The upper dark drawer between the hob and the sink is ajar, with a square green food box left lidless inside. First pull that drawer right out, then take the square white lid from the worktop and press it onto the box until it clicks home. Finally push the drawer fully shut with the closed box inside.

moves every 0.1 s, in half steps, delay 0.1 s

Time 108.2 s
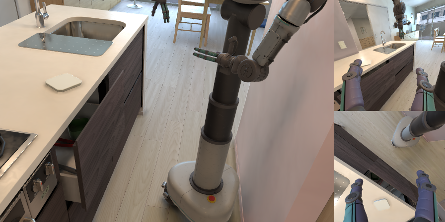C534 R494582542500600500559500419083t500450596i508549597m492549597e498486525 L532581451440507580579522557083t500550596i508451597m492451597e577526417

hold
R500502500 L500502500
R500506500e500508500 L500506500e500508500
R500514500e501514502 L501514502e500514500
R501522502e501522502 L501522502e500522500
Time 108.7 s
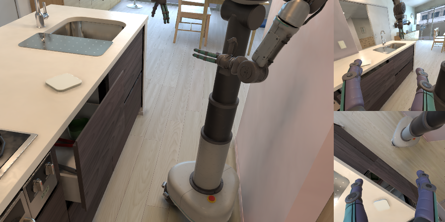C534 R494583542500600500559500419083t500450596i508549597m492549597e498487525 L532582451440507580579522557083t500550596i508451597m492451597e577526417

R501528502e501528502 L500528500e500530500
R500534500e501536502 L500534500e502536499
R500542500e499542498 L500542500e500542500
R500548500e497550492 L500548500e498548501
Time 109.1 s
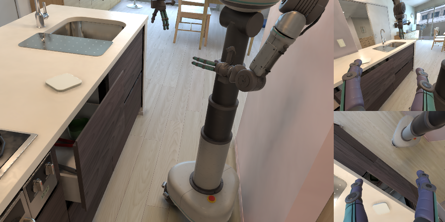C534 R494590542500600500559500420083t500450596i508549597m492549597e498493525 L532589451440507580579522557083t500550596i508451597m492451597e577533417

R500550500e494554489 L500550500e498550501
R500544500e498546494 L500542500e498544501
R501542502e499542498 L501540502e498540501
R501540502e500540500 L501540502e500540500
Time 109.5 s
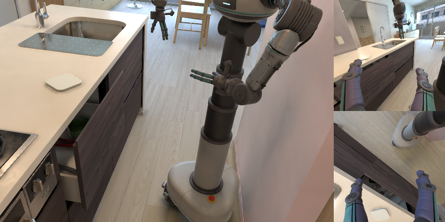C534 R494601542500600500559500420083t500450596i508549597m492549597e497504523 L532600451440507580579522557083t500550596i508451597m492451597e577543417

R500540500e500540500 L500540500e500542500
R500540500e500540500 L500540500e500542500
R502538499e501538502 L500538500e500540500
R503540500e500540500 L500540500e500540500
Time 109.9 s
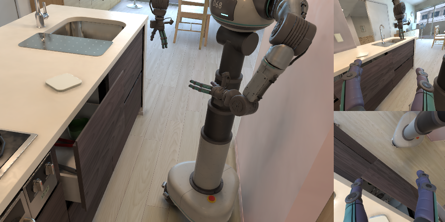C534 R494610542500600500559500420083t500450596i508549597m492549597e497513523 L532609451440507580579522557083t500550596i508451597m492451597e576552417

R501540502e500540500 L500540500e500540500
R498540501e500542500 L500540500e500542500
R500540500e500540500 L501540502e500540500
R500538500e501538502 L501538502e500538500
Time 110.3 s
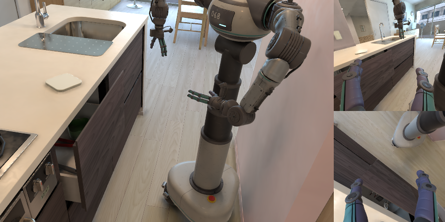C534 R494619542500600500559500419083t500450596i508549597m492549597e497522523 L532618451440507580579522557083t500550596i508451597m492451597e576561417

R500536500e501536502 L500536500e502538499
R500538500e500538500 L500538500e500538500
R500538500e500538500 L500538500e500538500
R500538500e501538502 L500538500e500538500
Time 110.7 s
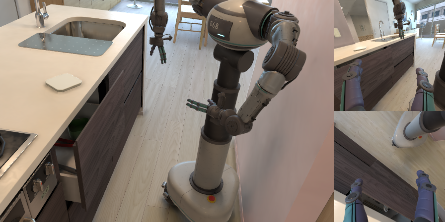C534 R494627542500600500559500419083t500450596i508549597m492549597e497531523 L532627451440507580579522557083t500550596i508451597m492451597e576570417

R501540502e500540500 L500540500e500540500
R501540502e500540500 L500540500e500540500
R500540500e500542500 L500540500e500540500
R500542500e499542498 L501542502e500542500
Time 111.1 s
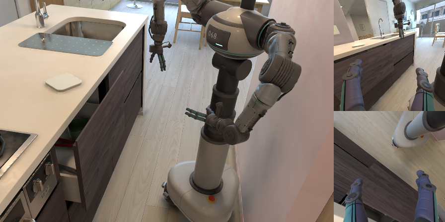C534 R494636542500600500559500419083t500450596i508549597m492549597e497540523 L532636451440507580579522557083t500550596i508451597m492451597e576579417

R500540500e500540500 L501540502e500540500
R500538500e501538502 L500538500e502538499
R500538500e501538502 L500538500e502540499
R500542500e499542498 L502540499e500542500
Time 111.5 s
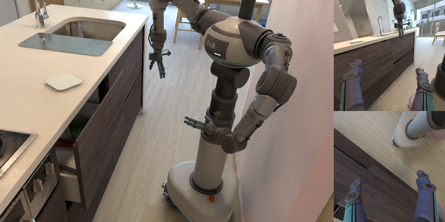C534 R494645542500600500559500419083t500450596i508549597m492549597e497549523 L532645451440507580579522557083t500550596i508451597m492451597e576588417

R501540502e500540500 L500540500e500540500
R501540502e500542500 L500542500e500542500
R500540500e500540500 L500540500e500540500
R500540500e500540500 L500538500e500538500
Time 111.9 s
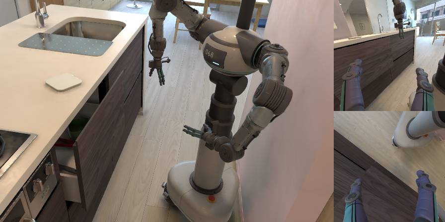C534 R494654542500600500559500419083t500450596i508549597m492549597e497558523 L532654451440507580579522557083t500550596i508451597m492451597e577597417

R500538500e501538502 L501538502e500538500
R500538500e501538502 L501538502e500540500
R502534499e504534505 L500534500e502536499
R502528499e507526512 L500528500e503530498
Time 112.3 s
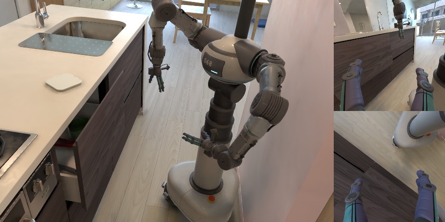C534 R494663542500600500559500419083t500450596i508549597m492549597e497567524 L532662451440507580579522557083t500550596i508451597m492451597e577606417

R501522502e505520509 L500522500e502522499
R500514503e500514503 L500514500e500514500
hold
hold
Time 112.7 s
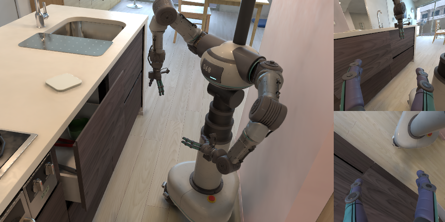C534 R494667542500600500559500419083t500450596i508549597m492549597e498571525 L532666451440507580579522557083t500550596i508451597m492451597e577611417

R494502489498506501500t500501500i500499500m500499500 L504492495
R483504475494516502500t500504500i500496500m500496500 L506478488
R469504456488530504500t500508500i500492500m500492500 L511460479
R456504440484542505500t500510500i500490500m500490500 L515442471
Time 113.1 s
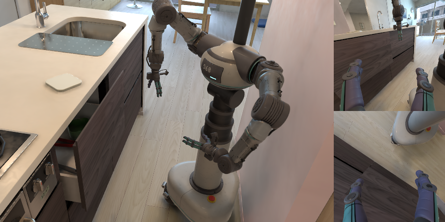C534 R491668538499600497552498415083t500452596i508546597m492546597e498571527 L533663449440507580579522557083t500550596i508451597m492451597e578609417

R451502429478550504500t500511500i500489500m500489500 L518432464
R449498423475556504500t500509500i500489500m500489500 L518430461
R450492425474558500500t500507500i500489500m500489500 L519430463
R452486428473556498500t500505500i500489500m500489500 L519428463e530448510
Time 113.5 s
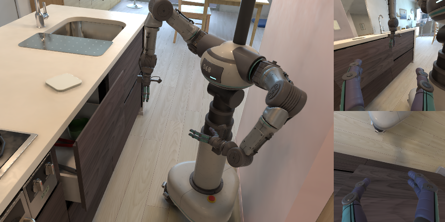C534 R480668522492598483515484403058t500464596i508534597m492534597e494571535 L537648441440507580579522557083t500550596i508451597m492451597e586597416

R454478430472554499500t500505500i500491500m500491500 L519428463
R455472431472554496500t500506500i500496500m500496500 L518428461
R454464434470554493500t500507500i500497500m500497500 L518428461
R454460437467552490500t500501499i500496499m500496499 L518428461
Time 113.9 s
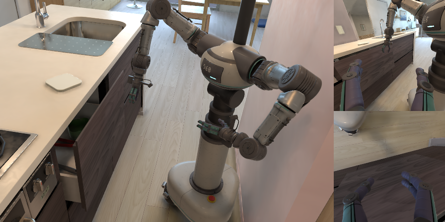C534 R469662507483593467474464410044t500470597i508525597m492525597e492572540 L541632432440507580579522557083t500550596i508451597m492451597e593587419

R454456437469552489500t500514498i500485497m500485497 L519430463
R454454440469552489500t500499500i500499500m500499500 L519430463
R457460450466550486500t500502500 L518428461
R460466460465548481500t500499500i500505501m500505501 L518428461e505478514
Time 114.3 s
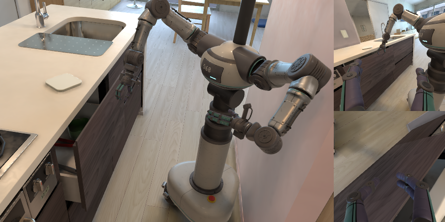C534 R459652493475585453439449439030t500477596i508518596m492518596e491573542 L545616423440507580579522557083t500550596i508451597m492451597e599580422

R462470466464546480500t500501500i500504500m500504500 L518428464
R462474471464546480500t500501500 L518430464
R462476471464546480500 L518432464
R461482469464544480500 L517438467
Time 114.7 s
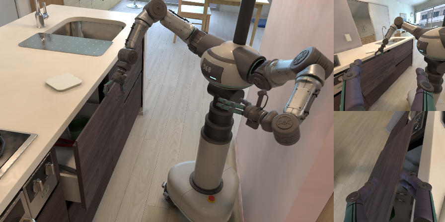C534 R450646486468575442416449480035t500476596i508523597m492523597e488576544 L549601415440507580579522557083t500550596i508451597m492451597e600576425

R460502468471538482500 L512452476e505506496
R463522468476530485500 L508470484e506510495
R473540475487516493500 L504486492
R482550483
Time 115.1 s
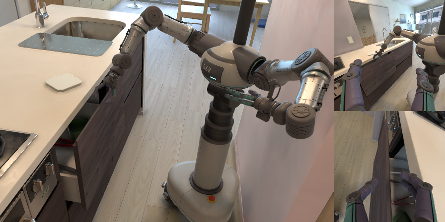C534 R442648479461566436410459513036t500476596i508523597m492523597e485583542 L552592410440507580579522557083t500550596i508451597m492451597e601577424

R491544489
R498530497500500500500
R500514500
R500504500
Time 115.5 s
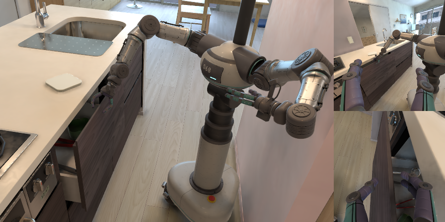C534 R440656477461566436410460514036t500476596i508523597m492523597e482592539 L551591410440507580579522557083t500550596i508451597m492451597e601577424

hold
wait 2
R506500501t500503500i500497500m500497500
R510498500t500507500i500493500m500493500
R510498500499500498500t500510500i500490500m500490500
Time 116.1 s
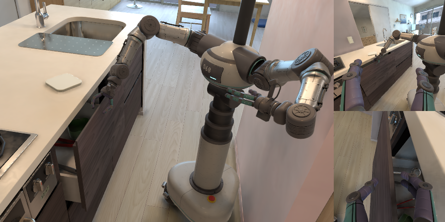C534 R440656477461566436410459514035t500477596i508523597m492523597e482592539 L551591410440507580579522557083t500550596i508451597m492451597e601577424

R512498499t500505500i500497500m500497500
R519498498500500497500t500516493i500487496m500487496
R526498495499500496500t500502500i500499500m500499500
R540498492498500494500t500503499i500495498m500497499
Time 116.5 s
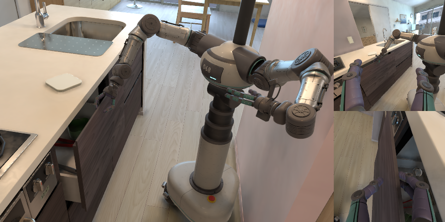C534 R443656476461566436409461514021t500486595i508520597m492517597e483590538 L551591410440507580579522557083t500550596i508451597m492451597e601577424

R555498493500500493500t500511495i500483494m500486495
R568498490498498491500t500524483i500472488m500475488
R580498489499498488500t500527477i500467483m500470483
R591498488499498488500t500517486i500471485m500473485
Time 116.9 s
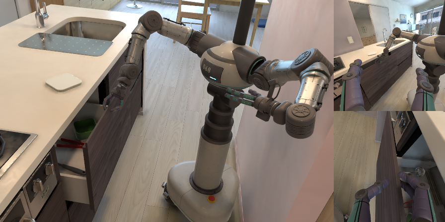C534 R453656475465567435407466515005t500499590i508517596m492514596e485586536 L551591410440507580579522557083t500550596i508451597m492451597e601577424

R594498488499500488500t500513491i500476488m500478489
R596498487499500486500t500508497i500481492m500483493
R597498486499500486500
R597498486497498487500t500507496i500483493m500484493
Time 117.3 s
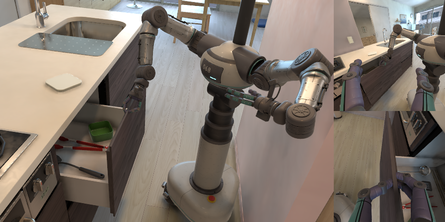C534 R473656472471570434404475515000t500501589i508514596m492511596e490579531 L551591410440507580579522557083t500550596i508451597m492451597e601577424

R597498486497498487500t500505497i500486495m500486494
R596498484499498486500t500502499i500489497m500488496
R596498484499500486500t500501500i500492497m500491496e534488459
R597498486497500487500t500499501i500494498m500492497e535492458
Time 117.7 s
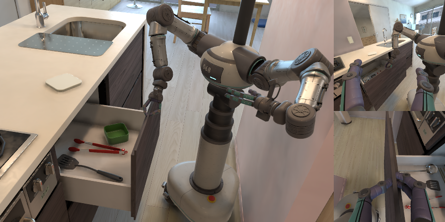C534 R493655469478571433402485515002t500500591i508514596m492512596e495576524 L551591410440507580579522557083t500550596i508451597m492451597e601577424

R595498485497498487500t500498502i500496499m500494498e532496460
R586498487497498487500t500498501i500497499m500494498
R574498488499500488500i500498500m500495499
R561500491498500491500t500499500i500499500m500496499
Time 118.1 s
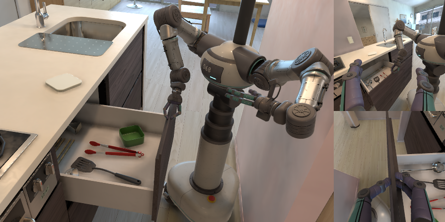C534 R513655466485572432401494515005t500497592i508514596m492513596e502575515 L551591410440507580579522557083t500550596i508451597m492451597e601577424

R548500493500500493500i500498500m500495499
R532498496t500498502i500496499
R519498495499500498500
R509500498499500498500t500498501m500497499
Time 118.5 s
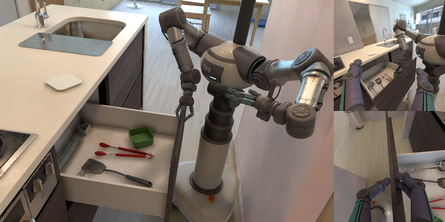C534 R523655464489572432401499516005t500496593i508513596m492512596e507575511 L551591410440507580579522557083t500550596i508451597m492451597e601577424

Rt500498501i500498500
Rt500493502i500499501m500500501
Rt500494502
Ri500500501
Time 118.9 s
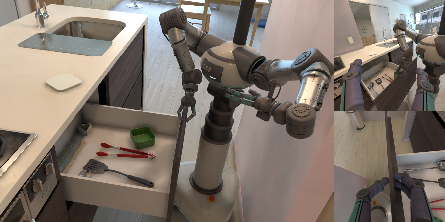C534 R524655464489572431401500516007t500493595i508512597m492511596e507575510 L551591410440507580579522557083t500550596i508451597m492451597e601577424

Rt500488503i500509502m500509502
Rt500468501i500531501m500530501
Rt500451492i500548492m500548492
Rt500450483i500552482m500552482
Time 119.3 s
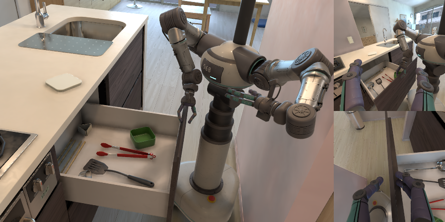C534 R524655464489572431401500516029t500479598i508520599m492520599e507575510 L551591410440507580579522557083t500550596i508451597m492451597e601577424

Rt500464481i500538480m500538481
Rt500480485m500521485
hold
hold
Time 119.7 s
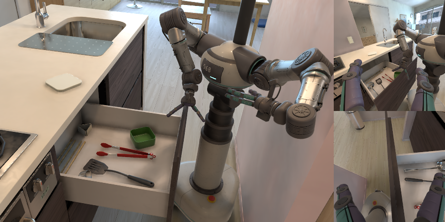C534 R524655464489572431401500516083t500430582i508570583m492570583e507576510 L551591410440507580579522557083t500550596i508451597m492451597e601577424

R500486500500502500500
R494472502498506501500
R470460510497510502500
R445454520497514502500
